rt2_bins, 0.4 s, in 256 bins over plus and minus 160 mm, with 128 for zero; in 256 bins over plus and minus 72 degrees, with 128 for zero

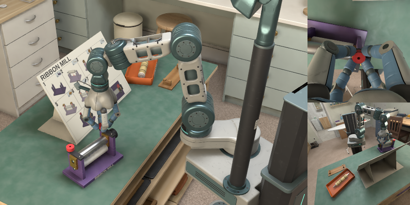R 402 365 135, 0 0 -100, -43 -90 0, 22, tips 0 -21 156, 21 0 156, 0 20 157, -20 0 157. Base. Camera -579 1028 1090, 59 -55 -59, -67 -74 2

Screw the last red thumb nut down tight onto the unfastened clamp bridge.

0 128 128 128 128 128 164 206 128 118 131 141 128 133 128 142 133 114 128 133 128 128 128
